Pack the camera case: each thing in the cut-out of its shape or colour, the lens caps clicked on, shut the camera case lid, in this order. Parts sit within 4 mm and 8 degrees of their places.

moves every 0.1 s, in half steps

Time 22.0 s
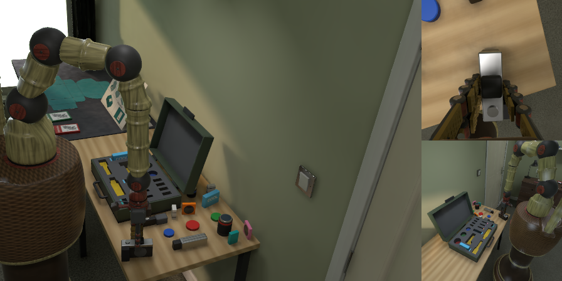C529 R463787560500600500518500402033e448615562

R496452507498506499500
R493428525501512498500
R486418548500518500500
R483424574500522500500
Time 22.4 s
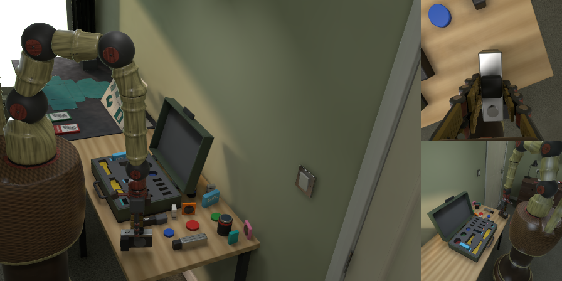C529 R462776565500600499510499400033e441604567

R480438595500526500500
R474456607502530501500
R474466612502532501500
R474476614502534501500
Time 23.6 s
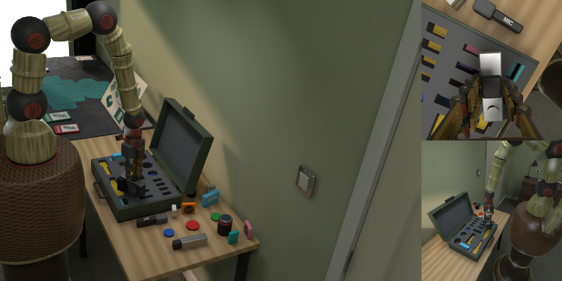C529 R448764629500600498444499417033e420596612

R475496616502536501500
R475496616502534501500
R474496614504534501500
R475498614502530501500
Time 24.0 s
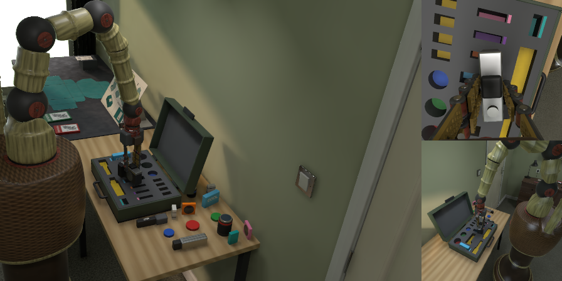C529 R443765655500600498424499435033e415599625

R476500612502528501500
R477502609502526501500
R478504596504522501500
R483508568504514499500
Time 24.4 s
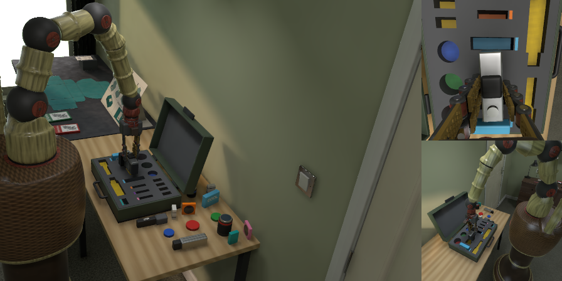C529 R439766675500600498414498449033e411604636

R491510537503508499500
R496506511
hold
R499496497
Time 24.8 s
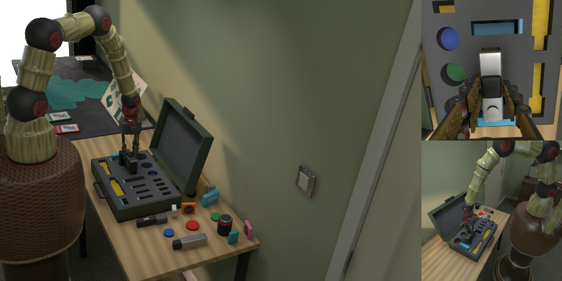C529 R437768682500600499412499453033e410606639

hold
hold
R501496498
R501500496502502501500
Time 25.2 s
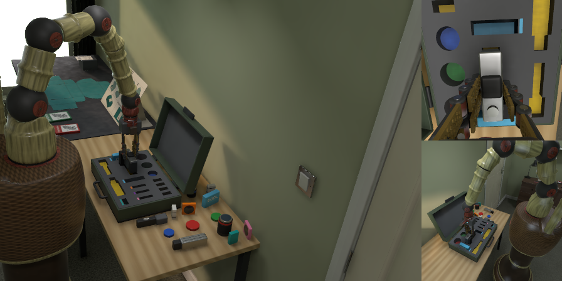C529 R437769682500600499412499453033e410607640

R499504496
R499506496
R499504497
R501504498
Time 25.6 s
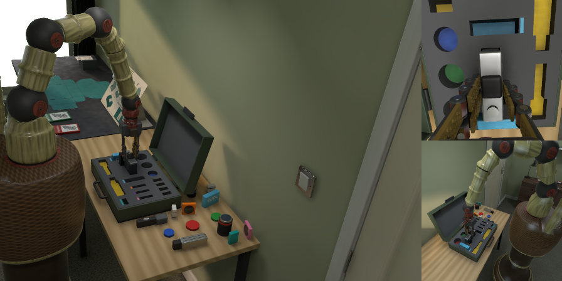C529 R437770682500600499411499454033e411608640

R499506497
R499506497
R499506497
R501504498
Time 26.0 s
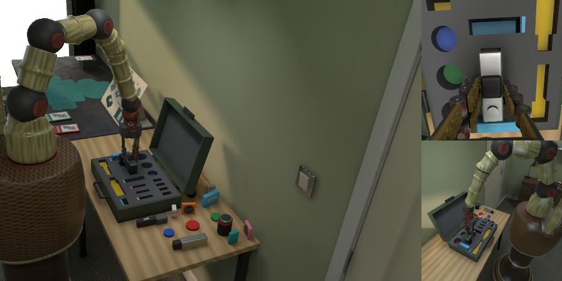C529 R437773682500600499411500454033e411610641

R499506496
R499506496
R499506497
R499504497
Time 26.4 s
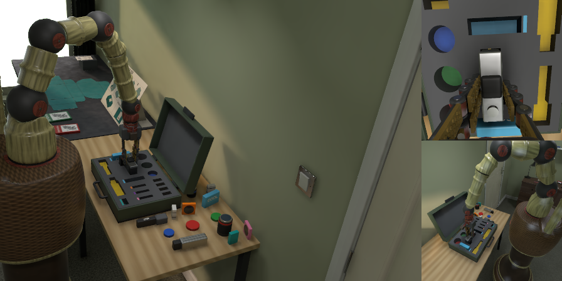C529 R437775682500600499411500454033e412612642

R499504497
R499506497
R501506498
R499506497
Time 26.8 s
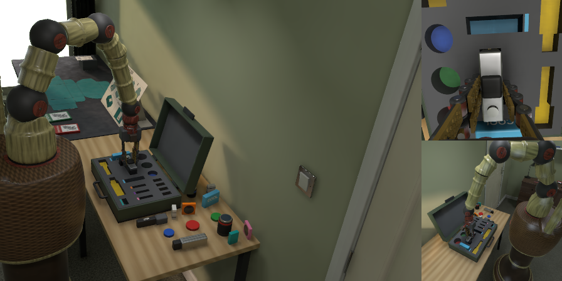C529 R437778682500600499411499454033e413614643

R499504497
R499506496
R499506496502500501510
R499502496500500500508
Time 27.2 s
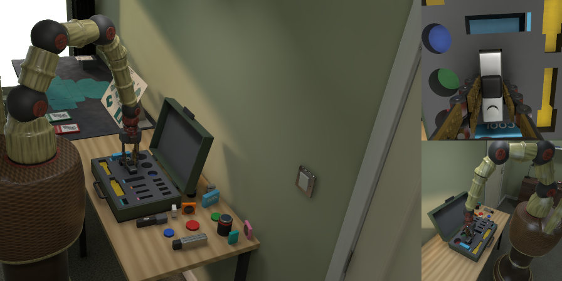C529 R437780682500600500411500454034e413615643

R499498497
R499498497500500500500
hold
hold
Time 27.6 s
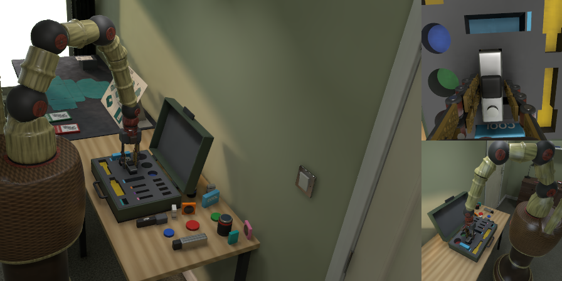C529 R437780682500600500411499454042e413616644

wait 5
R499496496
R500496494
hold
hold
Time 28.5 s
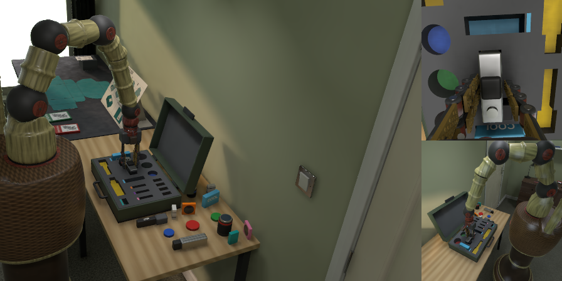C529 R437780682500600500411500454042e413615643

hold
R501476498
R501454498500500500534
R504442495
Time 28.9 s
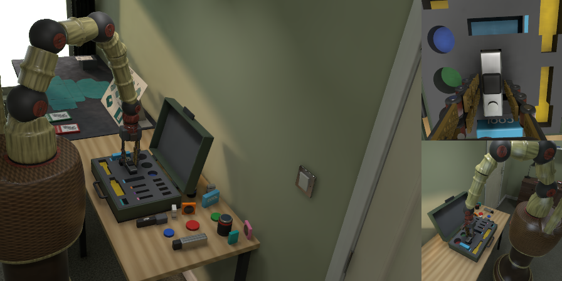C529 R437775682500600500411500454042e412612642

R510450484
R531468464
R553484444
R568496424
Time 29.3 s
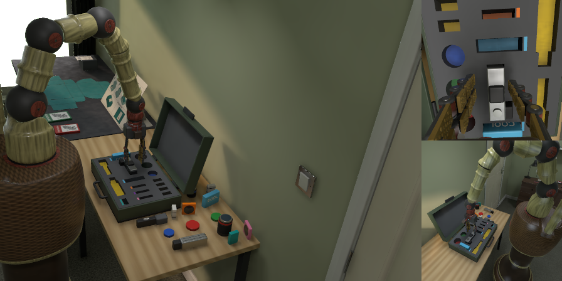C529 R443770676500600500411500454054e415607636

R575498416
R577496410
R576494410
R576494410
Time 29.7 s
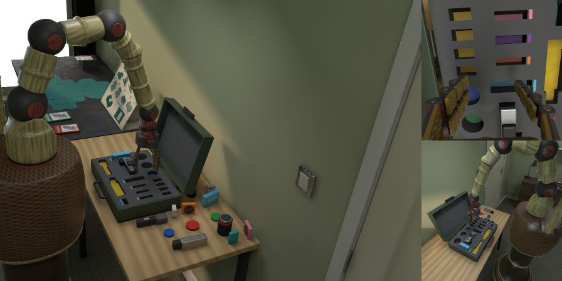C529 R460769656499600500411499454076e425606626

R577496412
R579494413
R579494411
R581494414
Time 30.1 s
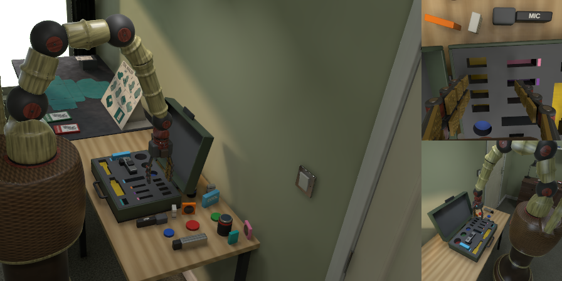C529 R474769641499600500411499454076e434606615

R582496414
R587496420499500497500
R590496423
R594496431
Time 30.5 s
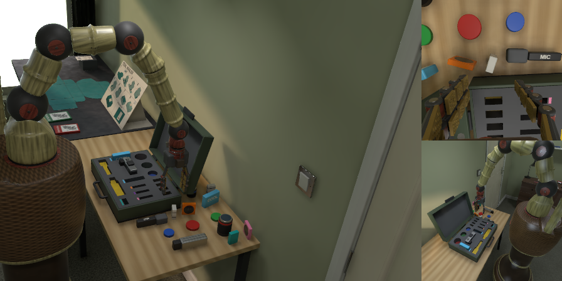C529 R494769623499600501411499454076e443608604

R597498434
R601500442
R602500449
R606500456
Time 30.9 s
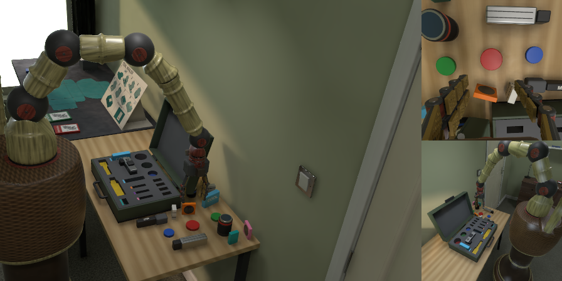C529 R512769613499600500411499454076e453614596

R608502463
R610502468
R607504471
R600506473
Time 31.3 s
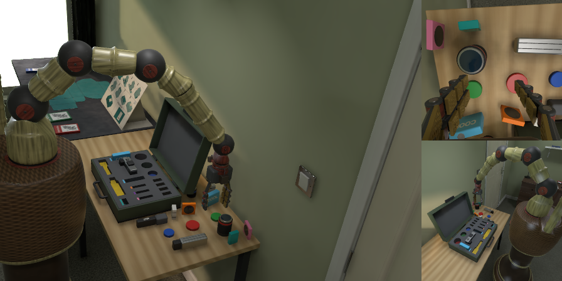C529 R537771605499600500411499454076e463625591

R584510476
R556512483
R528516493
R506510500
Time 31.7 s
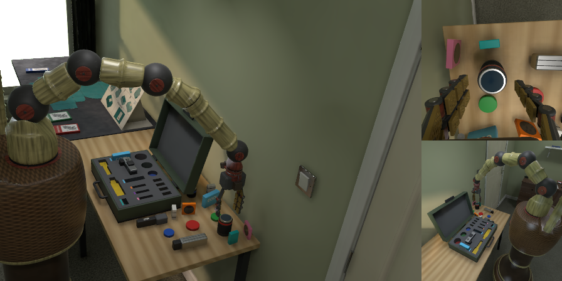C529 R548775601499600500411499454076e469635589

hold
hold
hold
hold
hold
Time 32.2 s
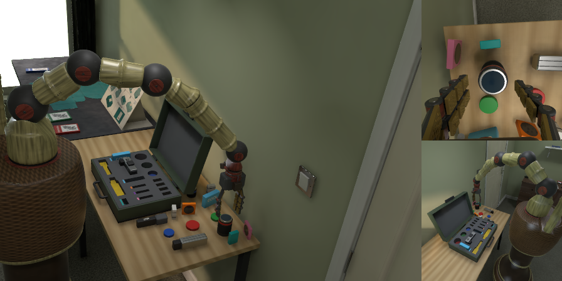C529 R548775602500600500411500454076e469636589

hold
R495494502
R494494504
hold
hold
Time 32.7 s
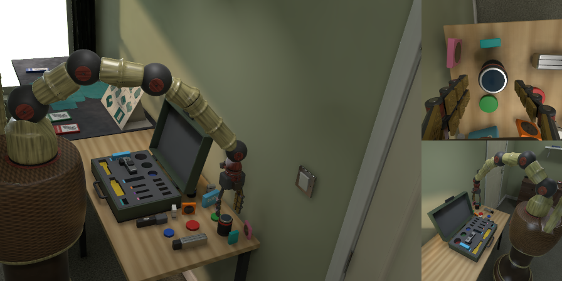C529 R548775602500600500411500454076e469635589

hold
R496510499
R495524496
R492538497
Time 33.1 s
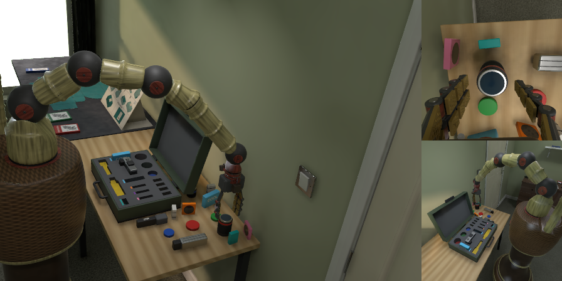C529 R548778602499600500411499454076e469638589

R496536499501500498474
R496530501
R498520499
Re503532503
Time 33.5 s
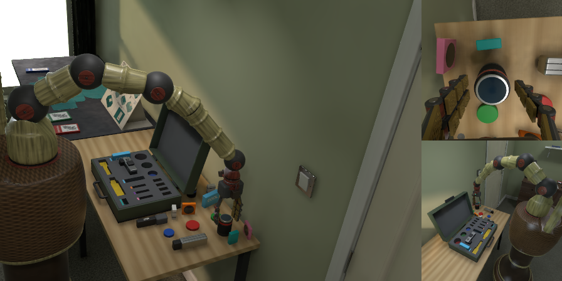C529 R548785602500600500411500454075e471643589

R496500501
hold
hold
hold
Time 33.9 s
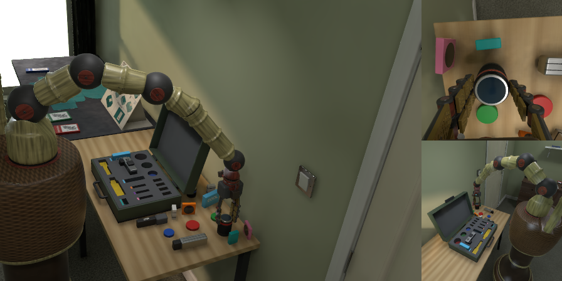C529 R547785602500600500411500454057e470643589

hold
hold
R489480501500500500492
R477462505
R449446512498496499500
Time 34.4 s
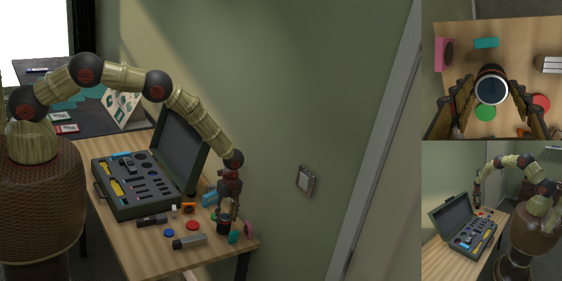C529 R546782602500600500411500454056e469640589

R419440519498492499500
R397442524499488502500
R392446526499488502500
R391456528499486502500
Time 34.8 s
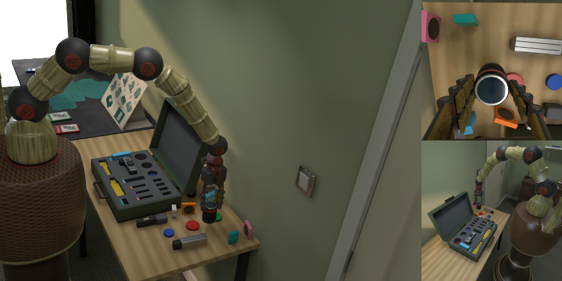C529 R528772606501600500415501448056e459622592

R390460530499486502500
R392462537501484503500
R394464544501484503500
R396468555499484502500
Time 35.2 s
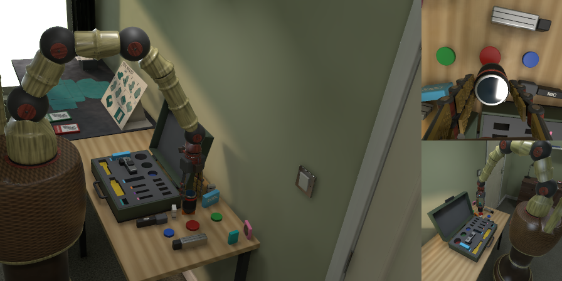C529 R506765614501600500421501439056e448608596

R400470563499482502500
R404472569499482502500
R409474574501482503500
R412478578501480503500
